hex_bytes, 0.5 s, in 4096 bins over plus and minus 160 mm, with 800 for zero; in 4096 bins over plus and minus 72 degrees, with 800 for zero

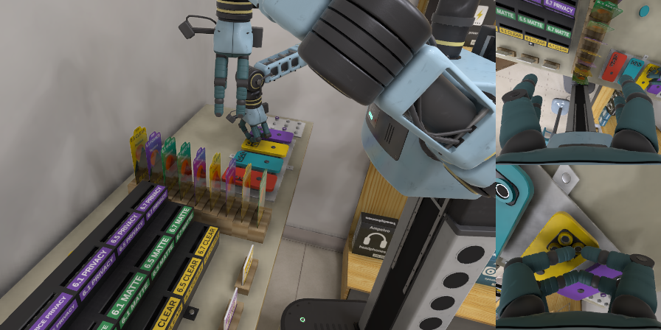R 62 534 1004, 15 98 9, -49 0 87, 6, tips 19 -11 109, 19 11 109, -19 5 107, -19 -5 107. L -16 231 607, 0 100 0, -1 0 100, 112, tips 19 66 131, 19 -66 131, -19 -66 131, -19 66 131. Base. Camera 568, 4 53 85, 100 -7 0

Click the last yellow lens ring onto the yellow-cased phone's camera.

66C88072E800800800D7D80074E8488008DD8738008DC86080072585F7FB7FC7FE800800800000800800800800800800800800800800800800800800800
